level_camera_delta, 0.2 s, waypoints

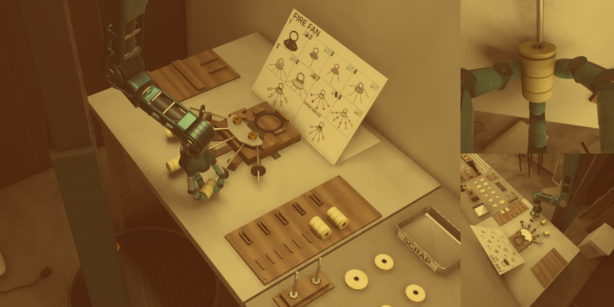R -49 1278 1116, 21 97 -11, 50 -21 -84, 34, tips 0 -25 152, 22 13 153, -22 13 152. Base. Camera 1324, 1 71 70, 100 -1 0

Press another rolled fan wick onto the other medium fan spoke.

R504500504500500500485t500512495i483488492m515491493 B500500500
